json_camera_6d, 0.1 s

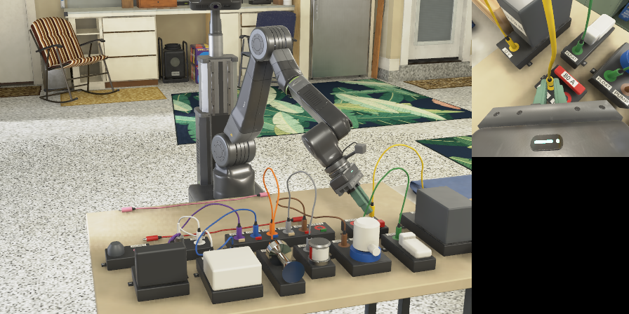R 354 137 1714, 59 81 -4, -43 27 -86, 13. Base. Camera 710, -1 -95 -30
{"arm": {"position": [0.354, 0.137, 1.714], "rotation": [0.686, -0.525, -0.504, -0.425, 0.272, -0.863], "gripper": 0.013}, "base": [0.000, 0.000, 0.000]}

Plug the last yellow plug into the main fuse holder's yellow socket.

{"arm": {"position": [0.354, 0.137, 1.714], "rotation": [0.688, -0.523, -0.503, -0.424, 0.272, -0.864], "gripper": 0.000}, "base": [0.000, 0.000, 0.000]}
